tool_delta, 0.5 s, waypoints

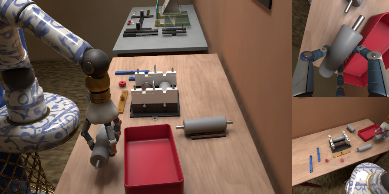R -147 539 789, 0 100 -1, 100 0 -5, 63, tips 0 -40 150, 34 20 147, -34 20 147. Base. Camera 627, -3 44 90, 100 6 0

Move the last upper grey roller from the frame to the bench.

R467485556500499500485t500519496i487487496m512487496 B500500500
